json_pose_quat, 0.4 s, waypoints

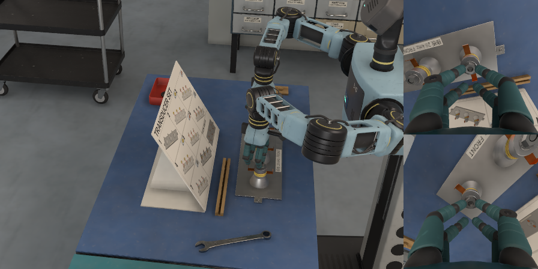R 380 -126 88, -1 0 -100, 81 58 -1, 13, tips 18 -14 131, 19 15 131, -19 10 130, -19 -12 130. L 412 123 87, 0 0 -100, 34 94 0, 14, tips 19 14 131, 19 -16 131, -19 -12 130, -19 12 130. Base. Camera 565 1517 1164, 1 -82 -58, -100 -2 2
{"right": {"position": [0.380, -0.126, 0.088], "rotation": [0.002, -0.458, -0.889, 0.002], "gripper": 0.013, "thumb": [0.018, -0.014, 0.131], "index": [0.019, 0.015, 0.131], "middle": [-0.019, 0.010, 0.130], "ring": [-0.019, -0.012, 0.130]}, "left": {"position": [0.412, 0.123, 0.087], "rotation": [0.002, 0.175, 0.985, -0.002], "gripper": 0.014, "thumb": [0.019, 0.014, 0.131], "index": [0.019, -0.016, 0.131], "middle": [-0.019, -0.012, 0.130], "ring": [-0.019, 0.012, 0.130]}, "base": [0.000, 0.000, 0.000]}

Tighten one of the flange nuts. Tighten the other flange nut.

{"right": {"position": [0.361, -0.127, 0.087], "rotation": [0.001, -0.856, -0.516, 0.004], "gripper": 0.000, "thumb": [0.018, -0.006, 0.128], "index": [0.019, 0.002, 0.126], "middle": [-0.019, 0.002, 0.127], "ring": [-0.019, -0.005, 0.127]}, "left": {"position": [0.397, 0.111, 0.086], "rotation": [0.004, 0.667, 0.745, -0.001], "gripper": 0.000, "thumb": [0.018, 0.005, 0.128], "index": [0.019, -0.002, 0.127], "middle": [-0.019, -0.004, 0.127], "ring": [-0.019, 0.003, 0.127]}}
